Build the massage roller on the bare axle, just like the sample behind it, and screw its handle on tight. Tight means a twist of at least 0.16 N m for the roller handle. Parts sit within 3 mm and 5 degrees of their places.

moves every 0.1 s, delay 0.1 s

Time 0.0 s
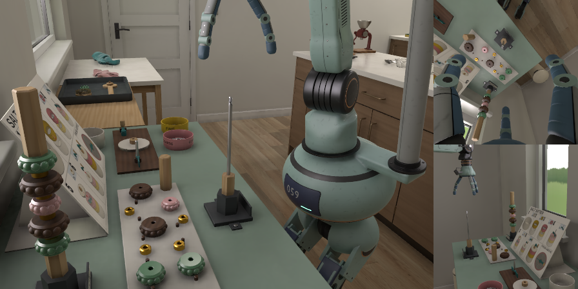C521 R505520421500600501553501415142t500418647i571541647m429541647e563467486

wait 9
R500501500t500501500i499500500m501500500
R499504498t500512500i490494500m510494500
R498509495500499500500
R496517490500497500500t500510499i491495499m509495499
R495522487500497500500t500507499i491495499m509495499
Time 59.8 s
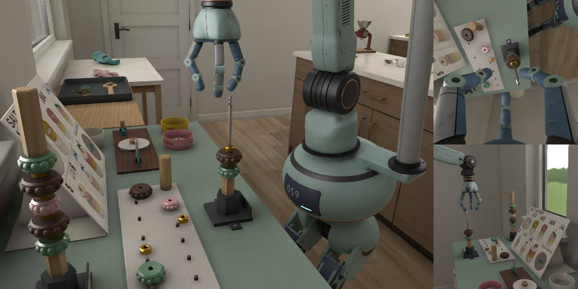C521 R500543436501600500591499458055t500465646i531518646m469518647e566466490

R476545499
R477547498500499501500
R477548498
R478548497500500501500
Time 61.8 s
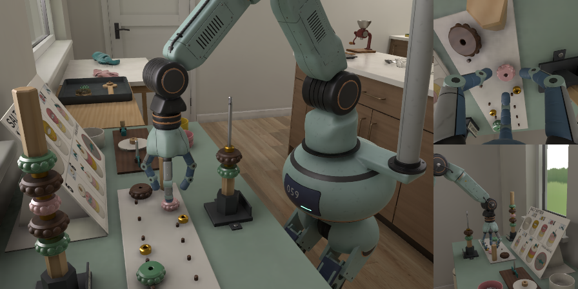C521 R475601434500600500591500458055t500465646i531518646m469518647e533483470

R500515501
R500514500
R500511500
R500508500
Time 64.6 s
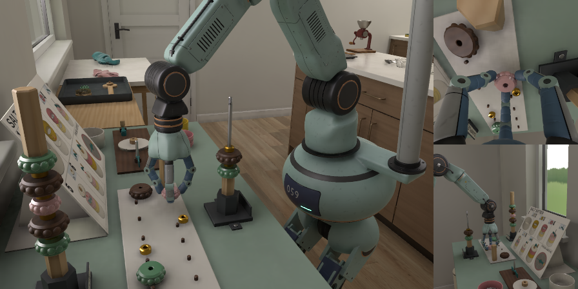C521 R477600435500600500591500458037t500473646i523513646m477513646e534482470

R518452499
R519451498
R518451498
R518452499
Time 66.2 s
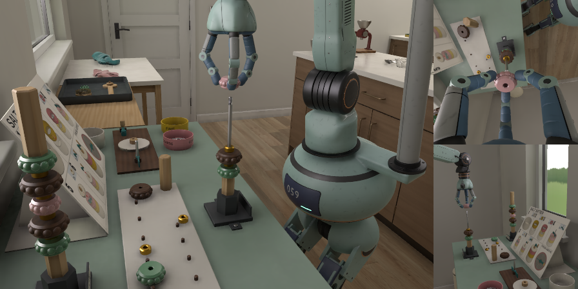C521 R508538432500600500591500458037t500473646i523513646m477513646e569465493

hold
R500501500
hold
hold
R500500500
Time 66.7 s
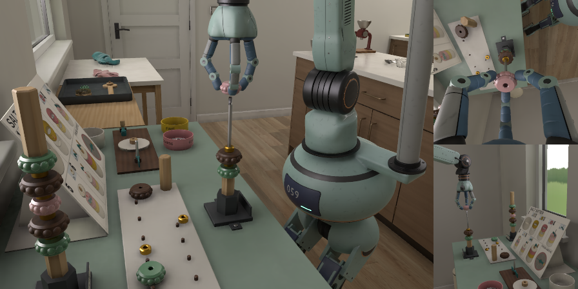C521 R508540432500600500591500458037t500473646i523513646m477513646e569465493

R500502500
R500504500
R500504500
R500504500
R500505500
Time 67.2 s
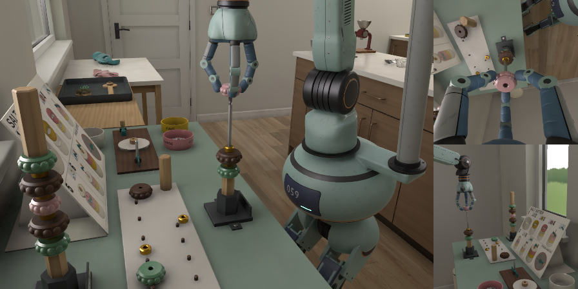C521 R508541432500600500591500458037t500473646i523513646m477513646e569465493

R500505500
R500505500
R500504500
hold
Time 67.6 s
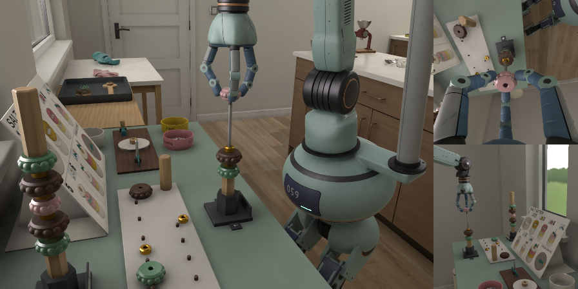C521 R508544432500600500591500458037t500473646i523513646m477513646e569465493

hold
R500500500
hold
R500501500
R500504500
R500508500
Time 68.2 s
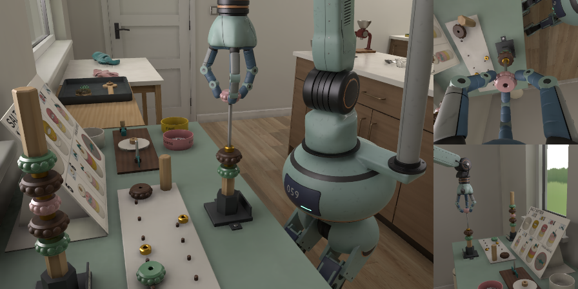C521 R508545432500600500591500458037t500473646i523513646m477513646e569465493

R500515500
R500521500
R500527500
R499529500
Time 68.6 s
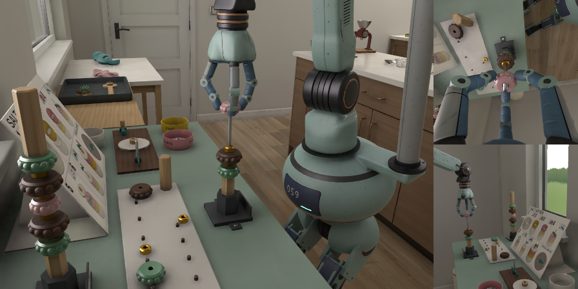C521 R508552432500600500591500458037t500473646i523513646m477513646e568465492

R500527500
R500524500
R500520500
R500515500
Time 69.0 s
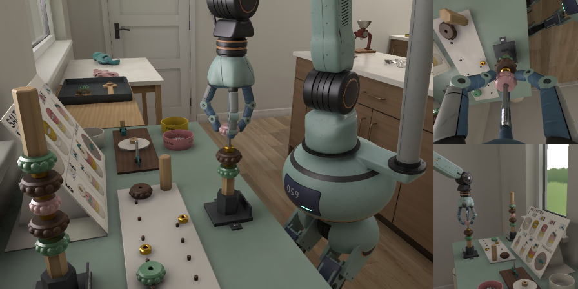C521 R508564432500600500591500458037t500473646i523513646m477513646e565466489

R500509500
R500506500t500508497i489494495m511493496
Rt500503499i496498499m504498499
Rt500499500i501501500m499501500
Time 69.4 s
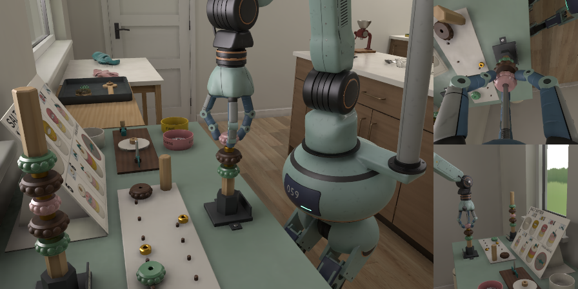C521 R508568432500600500591500458037t500473646i523513646m477513646e563466488

Rt500497500i503501500m498502500
Rt500495500i504502500m496502500
hold
Ri503502500m497502500
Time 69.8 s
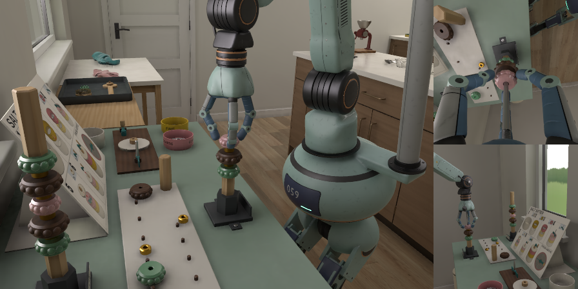C521 R508568432500600500591500458045t500469646i526515646m474515647e563466488

hold
Rt500499500i502501500
hold
Rm499500500
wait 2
R500495500
R500488500
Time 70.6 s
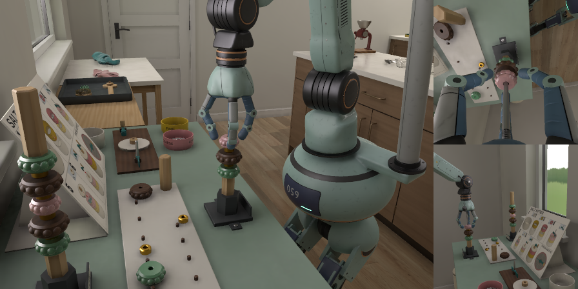C521 R508568432500600500591500458051t500467646i529517647m471517647e563466488

R500477500
R500467500t500505501i496498500m505498500
R500459500t500509501
R501457500t500504500i496498500m505497500
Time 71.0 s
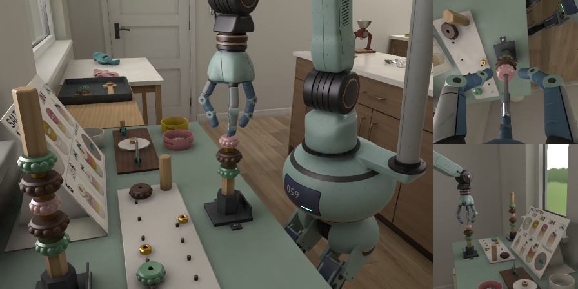C521 R508558432500600500591500458050t500468646i529516647m471516647e566466490

R501462498500501500500t500505500i496498500m505497500
R500471496500503500500i496498500
R499483492501506499500t500501500i499499500m501499500
R499494487501509499500t500505498i494497498m506496498
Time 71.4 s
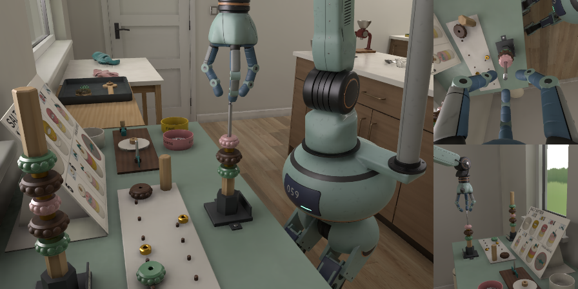C521 R508542431499600500590501456036t500475647i524514647m478513647e569465493

R496506482500511499500t500501500i498499500m501499500
R492516479500512499500t500499500
R483526477500511499500t500498501
R475533475500509500500
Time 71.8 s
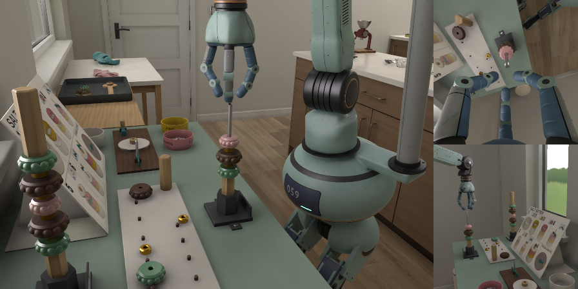C521 R507543424501600501582500443031t500477646i521512646m480511646e564466487

R471537476500507501500
R470538477499506501500
R470538478499506501500
R469539478499506501500
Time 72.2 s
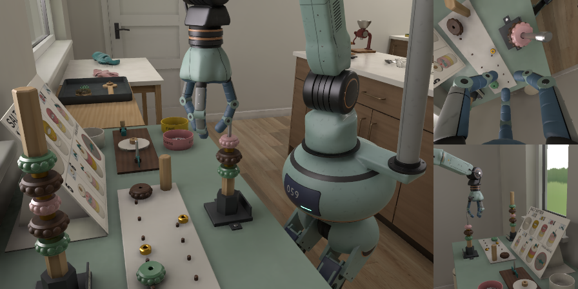C521 R495558414501600501575500433032t500476647i521512646m479512647e552472475

R469540477499506501500
R469539478500506501500
R469538478500506501500
R471537479499505501500
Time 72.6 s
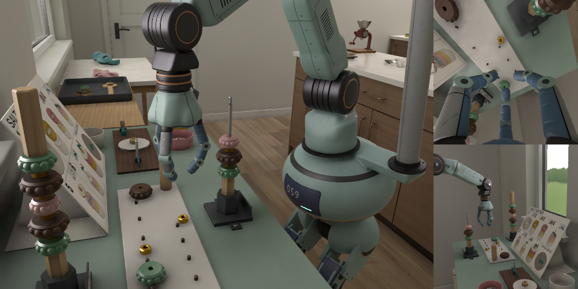C521 R482576404501600501568500427032t500476647i521512646m479512647e539483462

R474534482499504501500
R478532485499504501500
R485527490499503501500
R492523494
